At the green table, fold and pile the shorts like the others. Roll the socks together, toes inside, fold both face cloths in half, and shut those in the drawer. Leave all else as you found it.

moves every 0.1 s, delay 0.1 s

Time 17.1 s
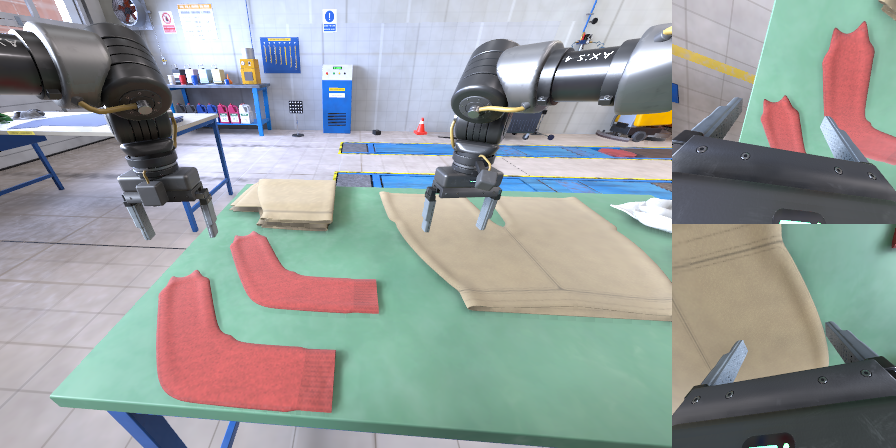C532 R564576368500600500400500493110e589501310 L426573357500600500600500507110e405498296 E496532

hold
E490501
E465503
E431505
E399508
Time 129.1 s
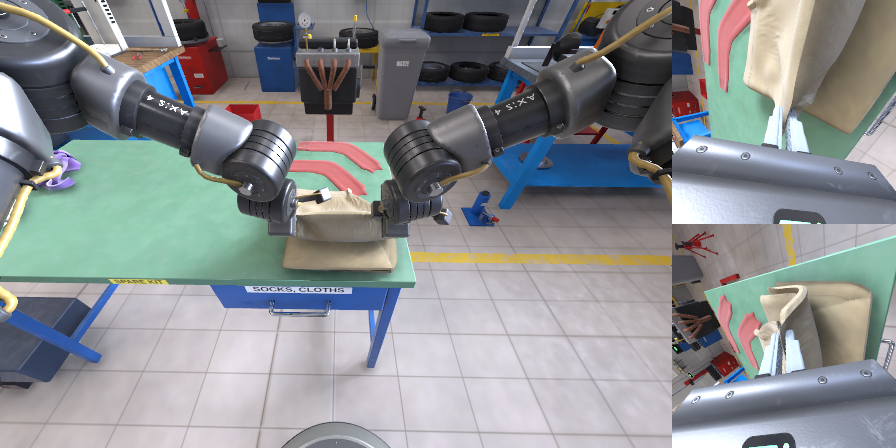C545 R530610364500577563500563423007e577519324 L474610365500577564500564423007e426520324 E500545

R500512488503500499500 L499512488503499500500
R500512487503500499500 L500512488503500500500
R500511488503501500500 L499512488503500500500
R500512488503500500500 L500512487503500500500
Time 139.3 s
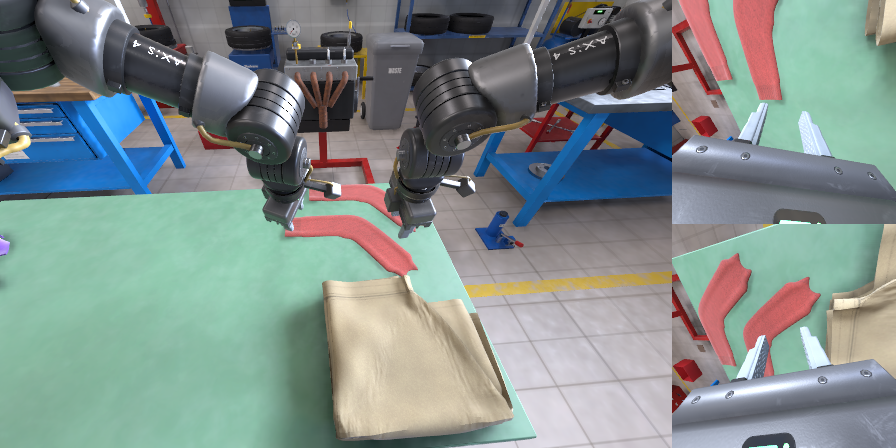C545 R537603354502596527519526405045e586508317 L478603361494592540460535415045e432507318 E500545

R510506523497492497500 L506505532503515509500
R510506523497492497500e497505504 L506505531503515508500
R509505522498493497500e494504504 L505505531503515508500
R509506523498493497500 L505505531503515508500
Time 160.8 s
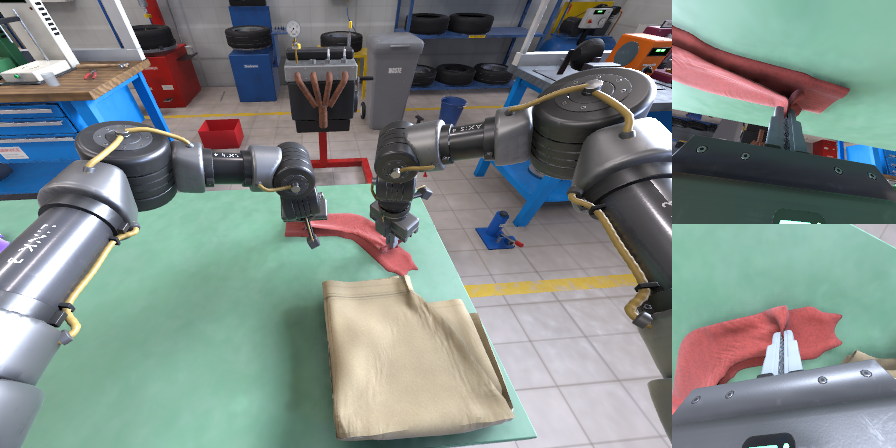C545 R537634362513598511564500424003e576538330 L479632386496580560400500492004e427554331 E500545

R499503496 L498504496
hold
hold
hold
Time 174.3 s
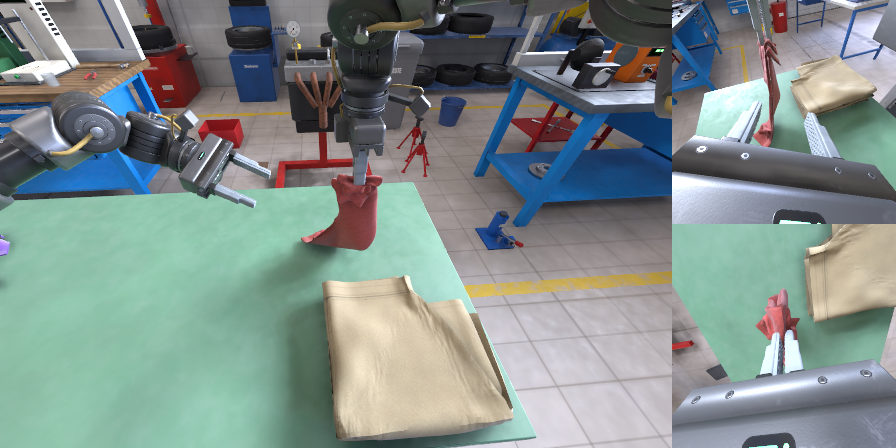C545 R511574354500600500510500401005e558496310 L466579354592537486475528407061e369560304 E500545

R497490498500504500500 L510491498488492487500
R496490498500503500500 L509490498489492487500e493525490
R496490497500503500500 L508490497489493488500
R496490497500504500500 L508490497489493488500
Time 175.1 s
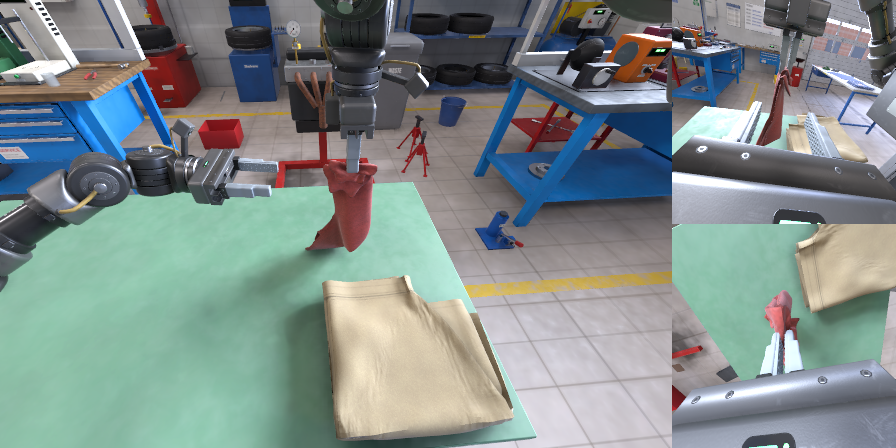C545 R508566352500600500501500400005e554492306 L473571352600501500500501400061e366580296 E500545

hold
R501500500
hold
hold
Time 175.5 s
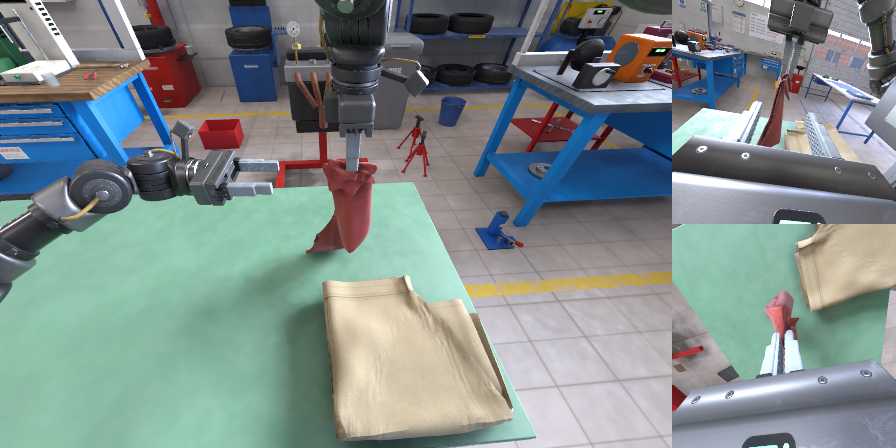C545 R508566352500600500501500400005e554492306 L473571352600500500500500400061e366580296 E500545

R500499499
hold
hold
R500499500
hold
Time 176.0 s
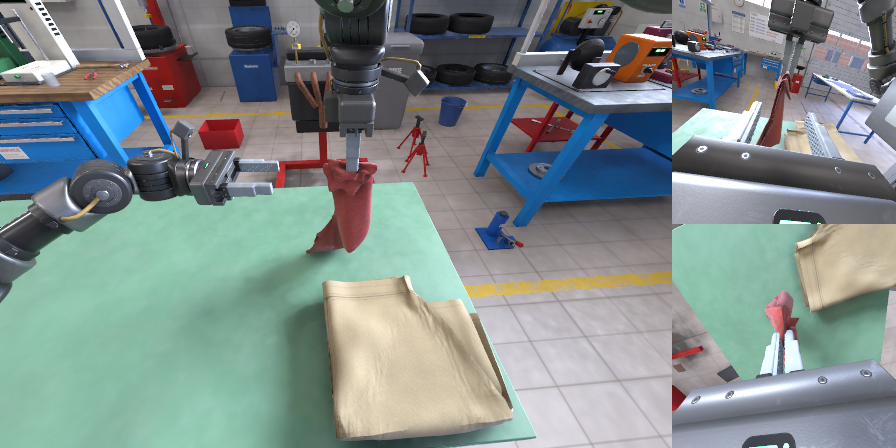C545 R508566352500600500501500400005e554492306 L473571352600500500500500400061e366580296 E500545

hold
hold
R501497500 L500497500
R500491500e501491500 L500491500e499491500
R500484499e501484501 L500483499e500483499
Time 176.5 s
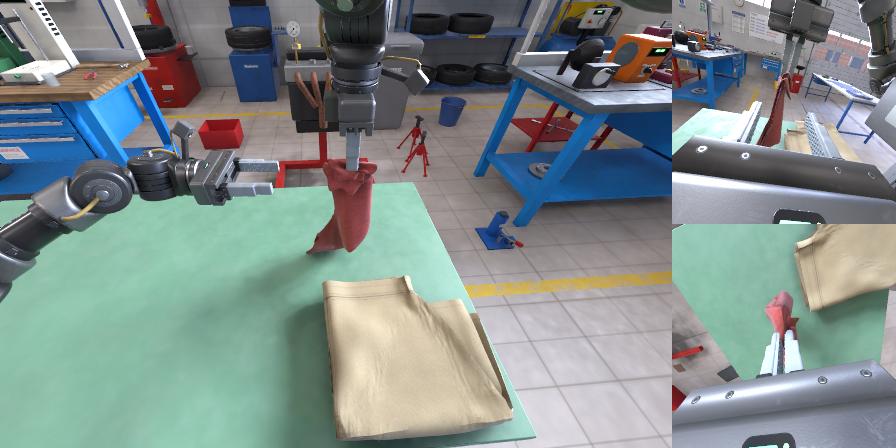C545 R508565352500600500501500400005e554490306 L473570352600500500500500400061e366579296 E500545

R500478499e501478501 L500477499e500478499
R501474499e500476499 L501474499e500476500
R500471500e499475497 L501472500e500475501
R500475500e499477498 L500475500e500477500
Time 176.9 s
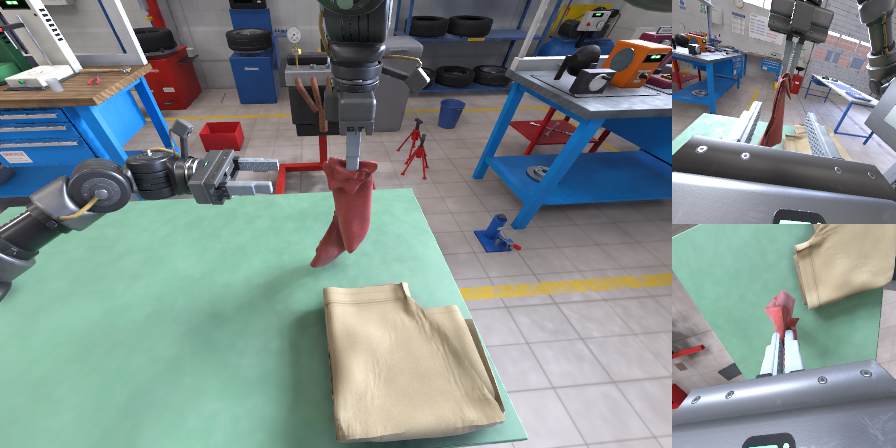C545 R508564351500600500501500400005e554490305 L473569352600500500500500400061e366578297 E500545

R500478500e500478500 L500478500e500479500
R500477500e500477500 L500477500e500477500
R500476500e500477500 L500477500e500477500
R501477500e501477500 L500477500e499477499
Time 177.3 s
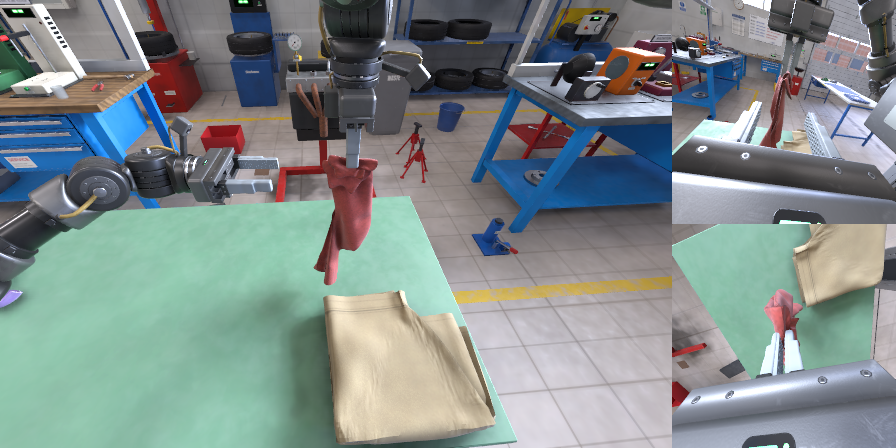C545 R508564351500600500501500400005e554490305 L473569352600500500500500400061e366578296 E500545

R500477500e501477500 L500477500e500477500
R500477500e500477500 L500477500e500477500
R500477500e500477500 L500477500e500477500
R500478500e501478500 L500478500e499478499
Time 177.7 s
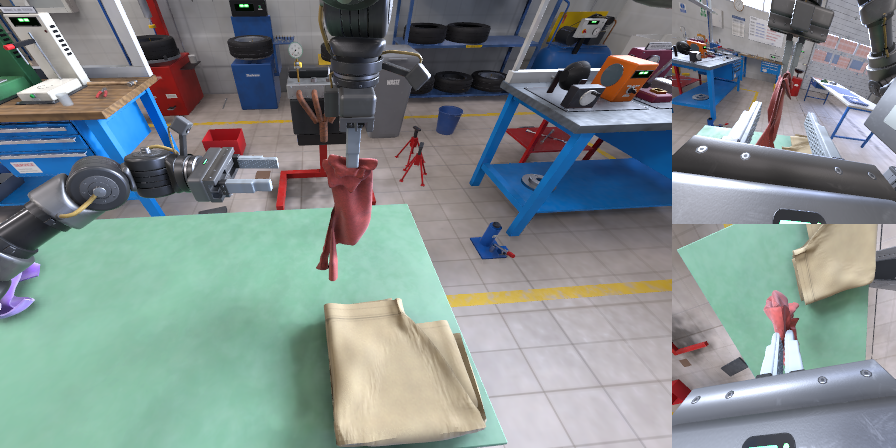C545 R508564352500600500501500400005e553490305 L473569352600500500500500400061e366578297 E500545

R500477500e501478500 L500477500e499478500
R500479500e502479501 L501480499e500478499
R500484499e503481503 L501485499e500480499
R501492500e503488503 L500492500
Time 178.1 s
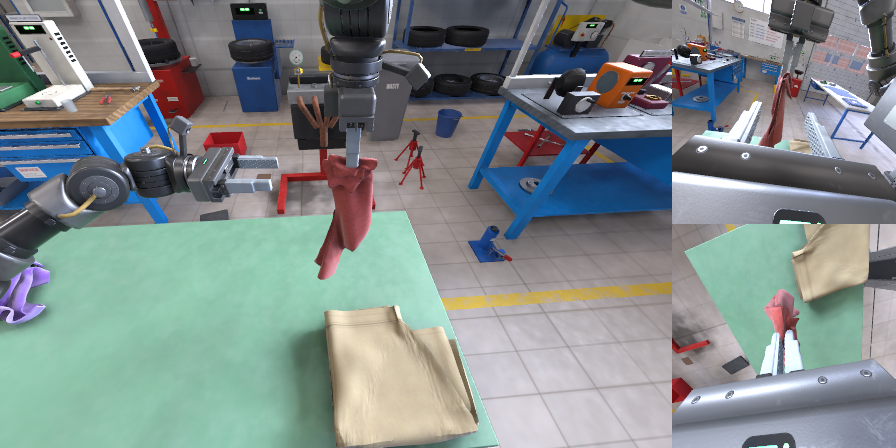C545 R508564352500600500501500400005e554490306 L473570352600500500500500400061e366579296 E500545

R501498500e502496501
R500500500
L500499500
hold
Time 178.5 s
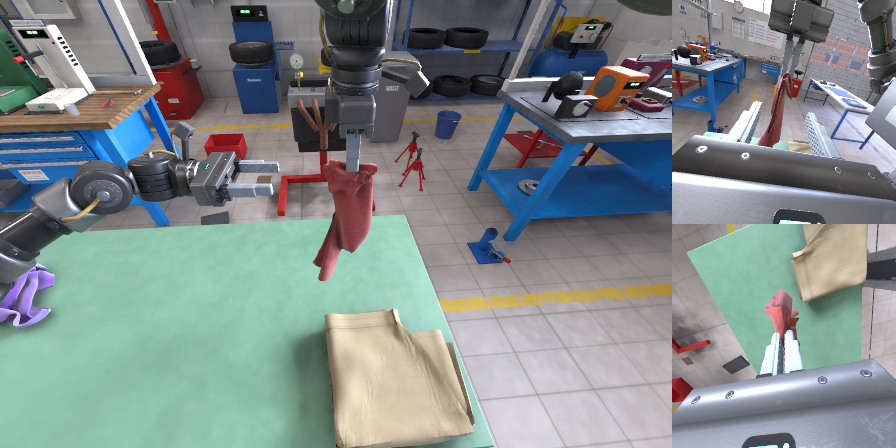C545 R508566351500600500501500400005e554492306 L473571352600500500500500400061e366580296 E500545

hold
hold
hold
hold
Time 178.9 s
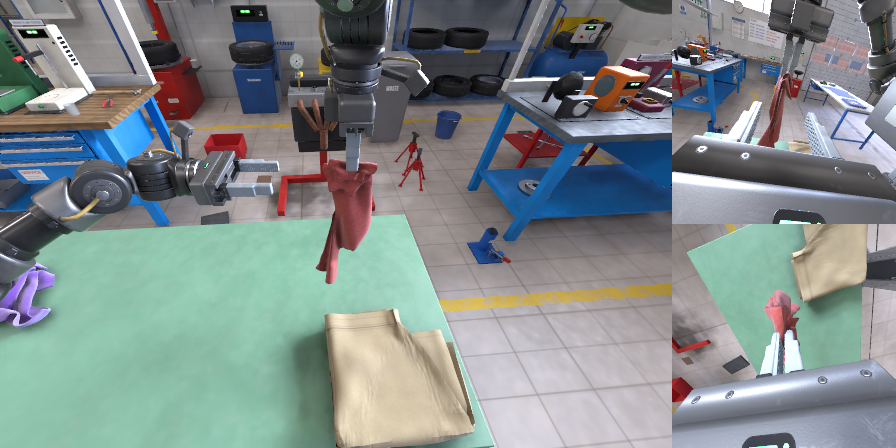C545 R508565352500600500501500400005e554492306 L473571352600500500500500400061e366580296 E500545

hold
hold
hold
hold
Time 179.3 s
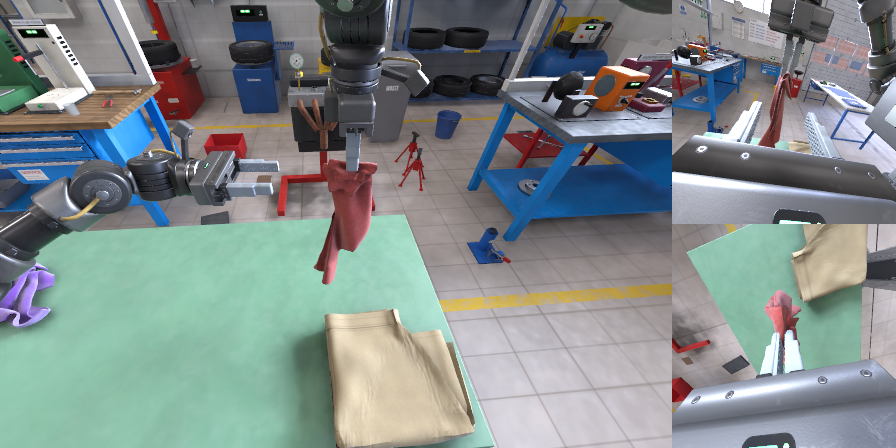C545 R508566351500600500501500400005e554492306 L473571352600500500500500400061e366580296 E500545

hold
hold
hold
L513499499500500500503
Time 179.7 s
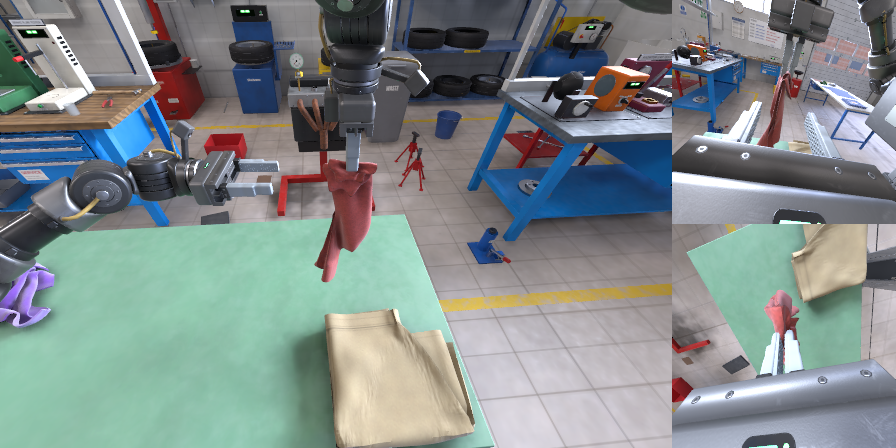C545 R508566351500600500501500400005e554492306 L473571352600500500500500400061e366580296 E500545

L526498499500500500506
L534497499
L534497500500499500508
L533497499
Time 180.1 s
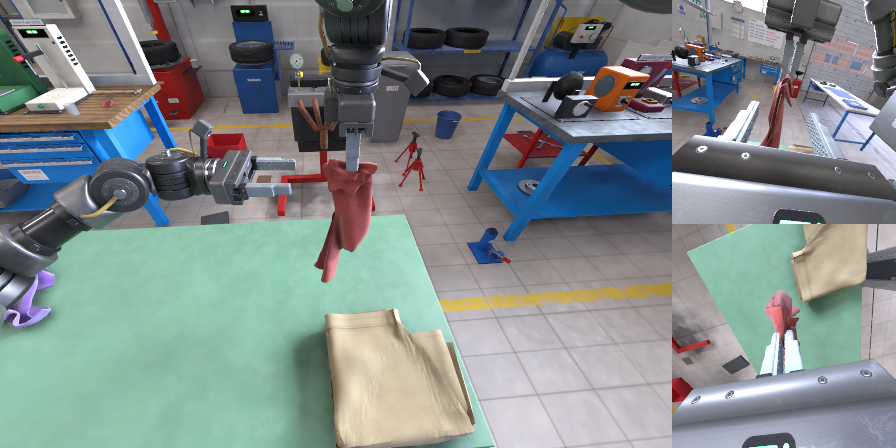C545 R508566351500600500501500400005e554492306 L485570351600500500500500400070e372582302 E500545

L532498499
L528498499
L524499500
L522500500
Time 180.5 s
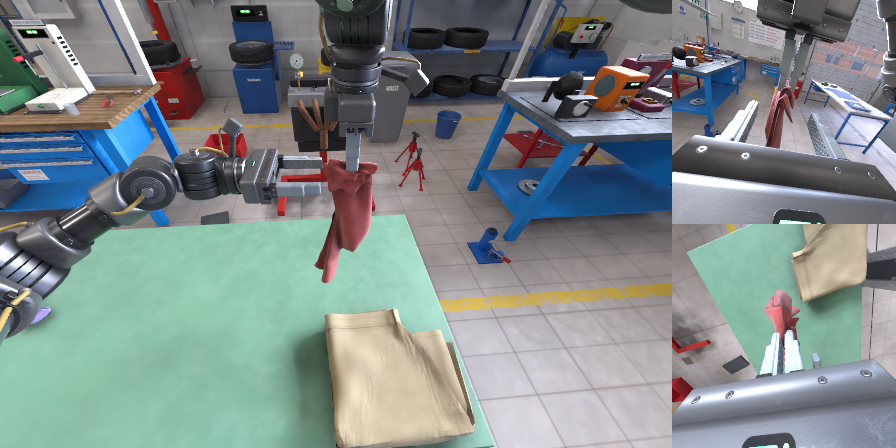C545 R508565351500600500501500400005e554492306 L497569351600500501501500400070e380584308 E500545

L521501500
L522500499
L522500500
L522500500
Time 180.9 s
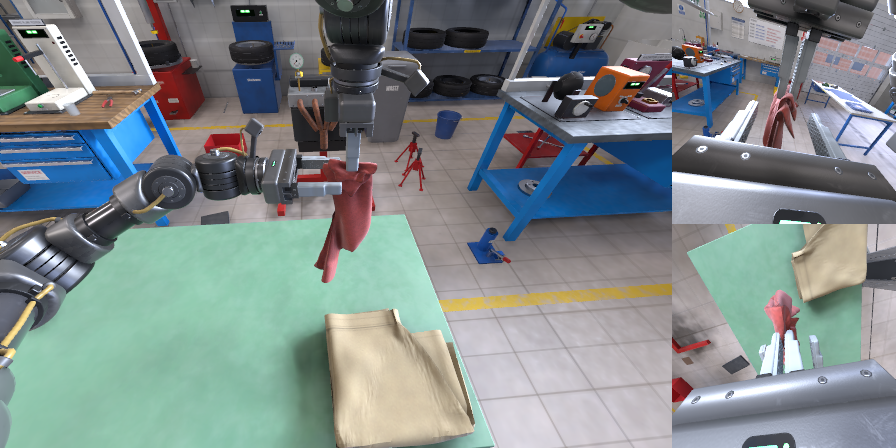C545 R508565351500600500501500400005e554492306 L506569351600500501501500400070e387585312 E500545

L520500500
L513499499
hold
hold
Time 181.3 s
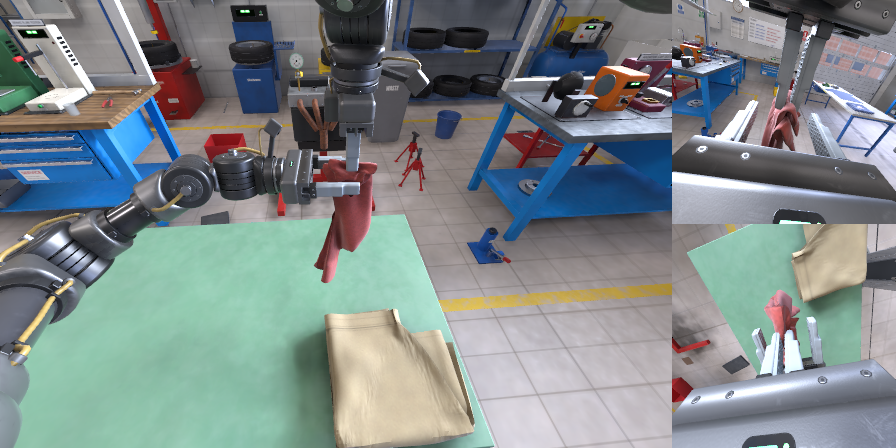C545 R508565351500600500501500400005e554492306 L511569351600500501501500400070e391586315 E500545

L499500500500500500485
hold
hold
hold
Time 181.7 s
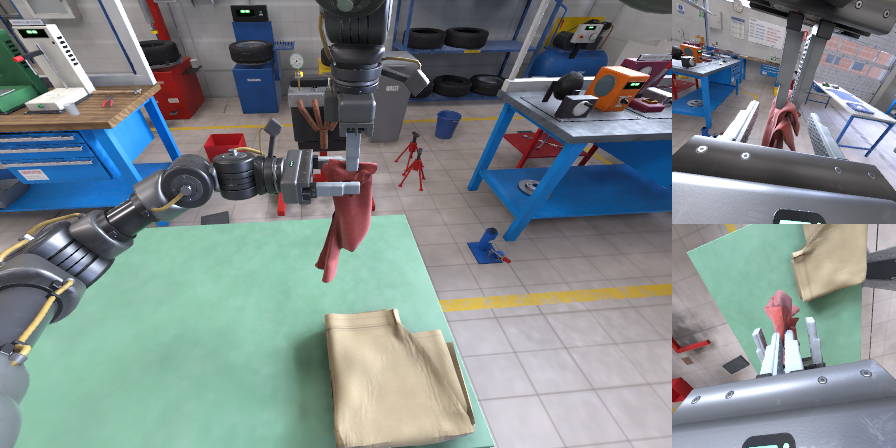C545 R508565351500600500501500400005e554492306 L511569351600500501501500400055e391586315 E500545

L500499499500500500485
hold
hold
L500500500
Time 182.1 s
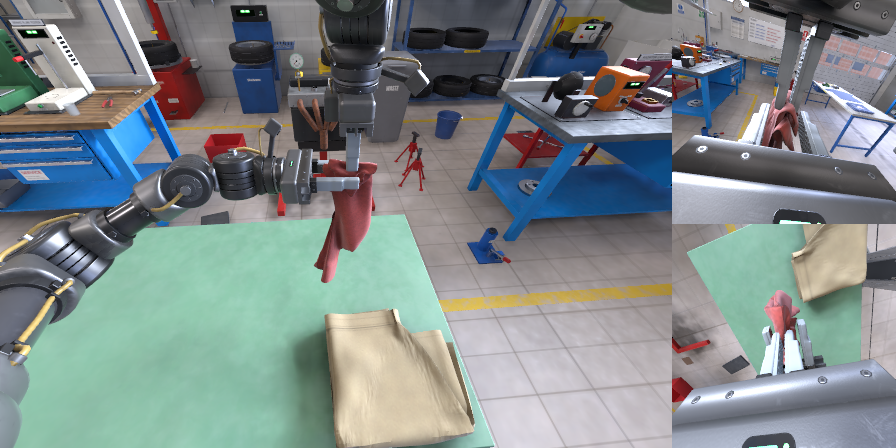C545 R508565351500600500501500400005e554492306 L511569351600500501501500400040e391586315 E500545

L500500500500500500488
Le499496501
L500500500500500500491
hold
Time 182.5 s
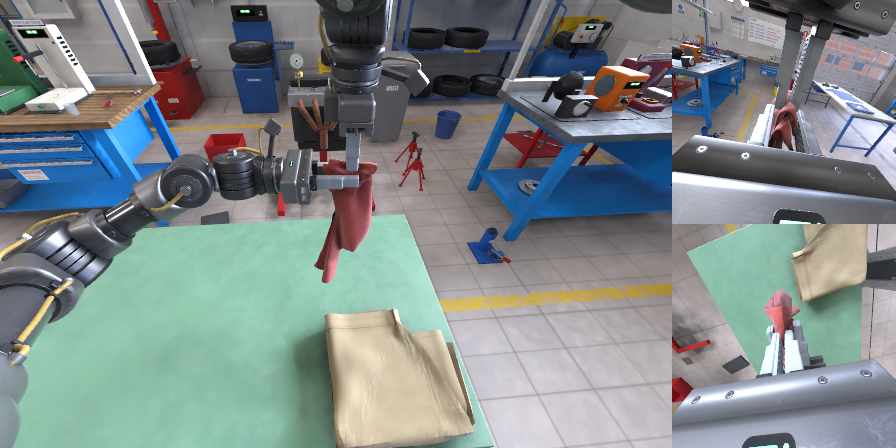C545 R508565351500600500501500400005e554492306 L511569351600500501501500400019e390585315 E500545

hold
hold
hold
hold
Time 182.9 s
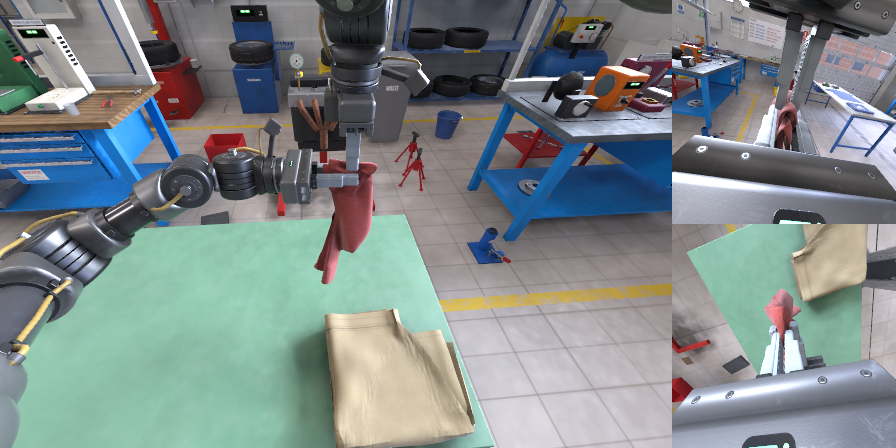C545 R508565351500600500501500400005e554492306 L511569351600500501501500400019e390585315 E500545

hold
hold
hold
hold
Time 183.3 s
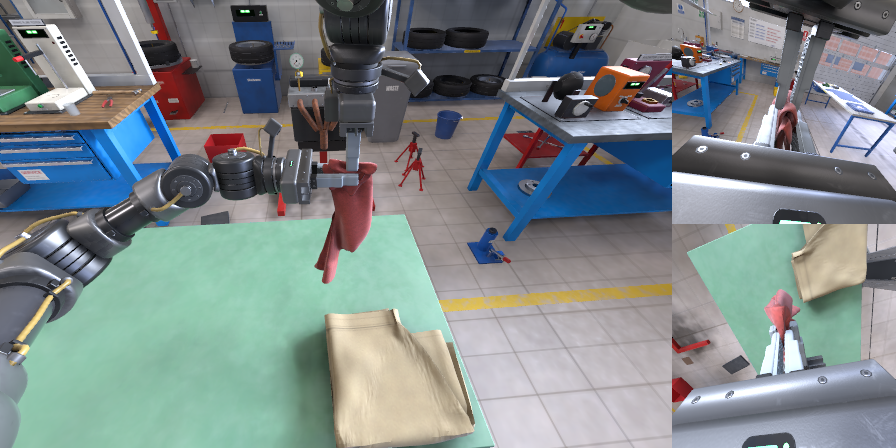C545 R508565351500600500501500400005e554492306 L511569351600500501501500400019e390585315 E500545

hold
hold
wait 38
L501500500500500500491
L501500500500500500491
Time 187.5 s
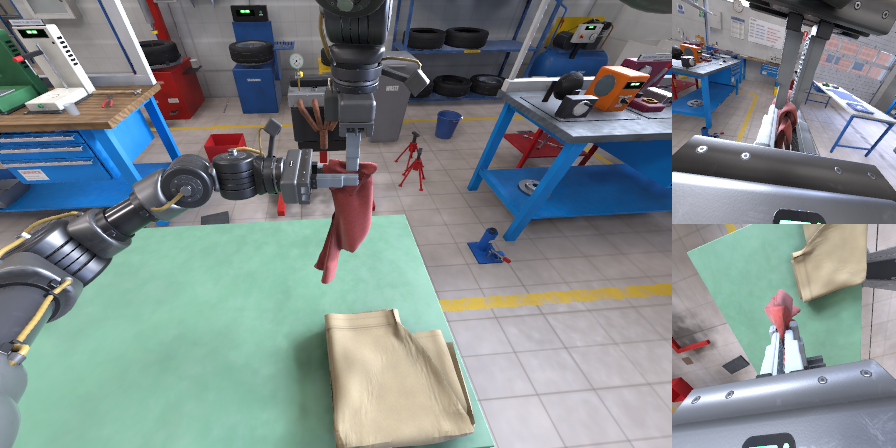C545 R508565351500600500501500400005e554492306 L511569351600500501501500400019e390585315 E500545

L500500500500500500491
L500499499500500500495
L500499499500500500495
L500500499500500500495
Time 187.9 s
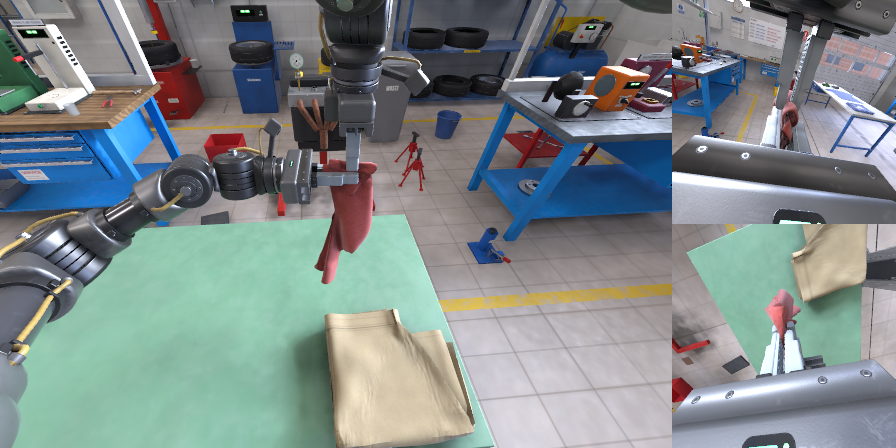C545 R508565351500600500501500400005e554492306 L511569351600500501501500400008e390585315 E500545

hold
hold
hold
hold
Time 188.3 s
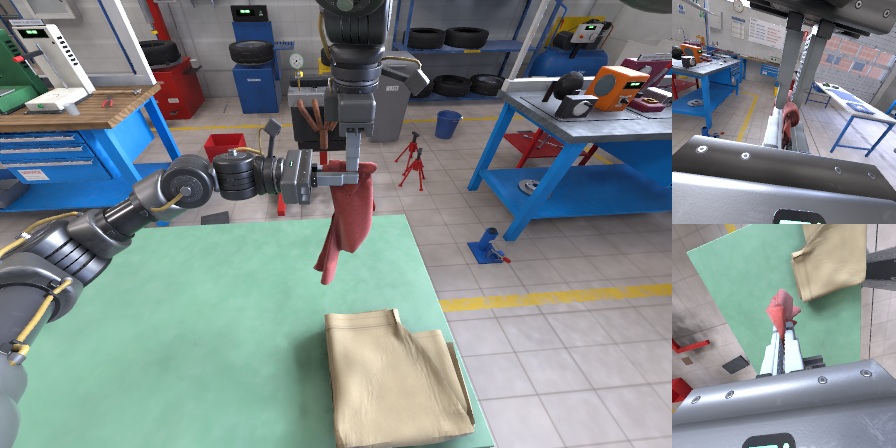C545 R508565351500600500501500400005e554492306 L511569351600500501501500400007e390585315 E500545

hold
hold
hold
hold
R500499501500500500510
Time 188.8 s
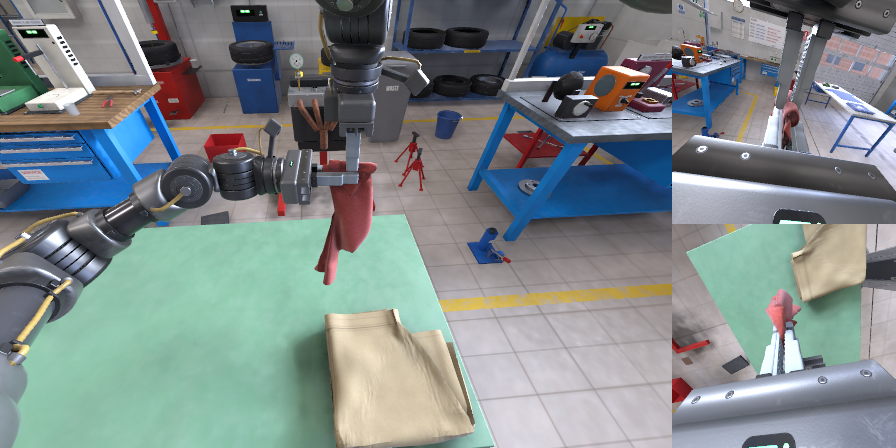C545 R508565351500600500501500400005e554492306 L511569351600500501501500400007e390585315 E500545

R500499501500500500512
hold
R500499500501501500515
hold
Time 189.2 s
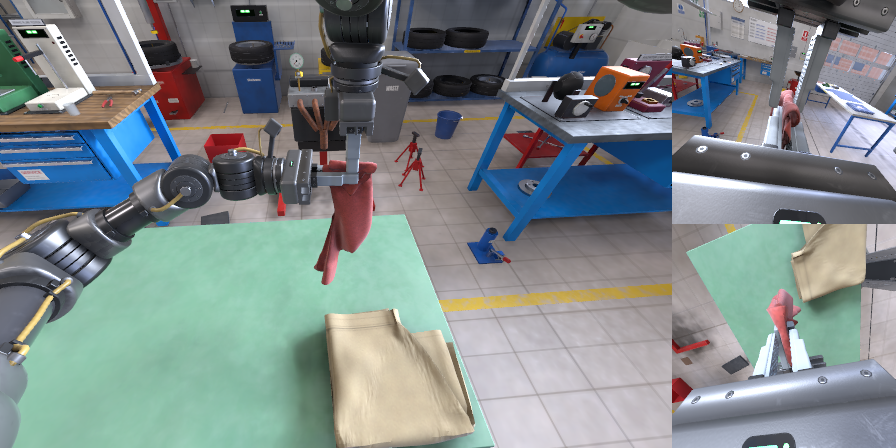C545 R508565352500600500500500400025e554491306 L511569351600500501501500400007e390585315 E500545

R501496499500500501505
R505485500
R512475500500500500510
R524478499 L500499500
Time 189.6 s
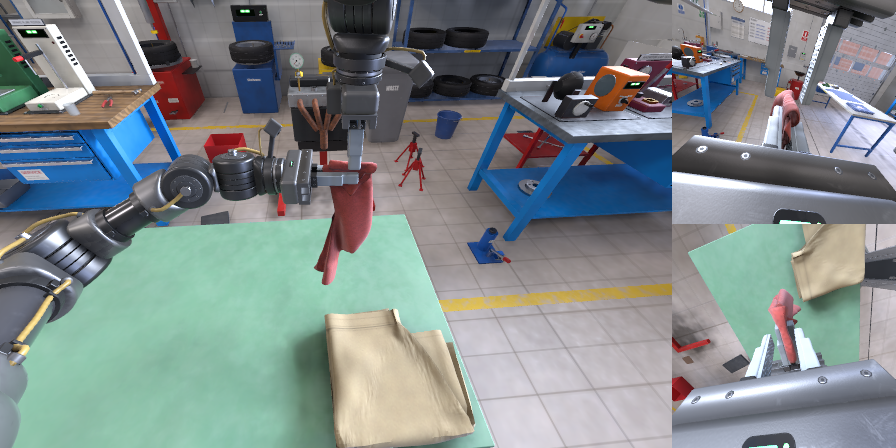C545 R510560352500600500500500400040e554489303 L511569351600500501501500400007e390585315 E500545

R535487499500500500510
R543493500
R543495501
R527497500
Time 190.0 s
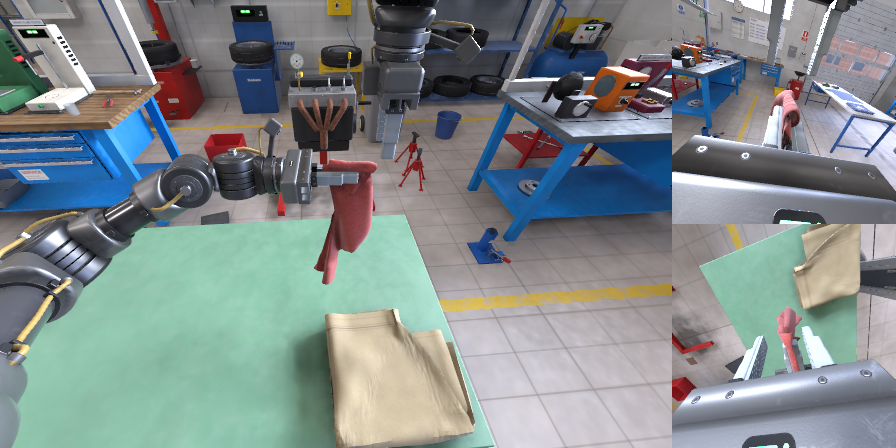C545 R526556352499600500500500400050e567486301 L511569351600500501501500400007e390585315 E500545

hold
R498499499
hold
L500500500
